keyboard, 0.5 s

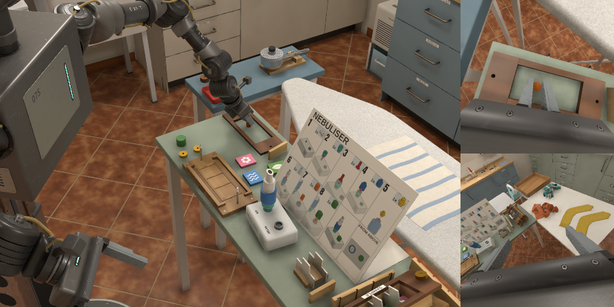R -161 742 532, 83 56 0, -2 2 -100, 110. L 57 1182 1577, 42 87 27, 54 0 -84, 17. Camera 1213, -1 65 76, 100 1 0

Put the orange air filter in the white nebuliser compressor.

L> r93 s1 e1 x4
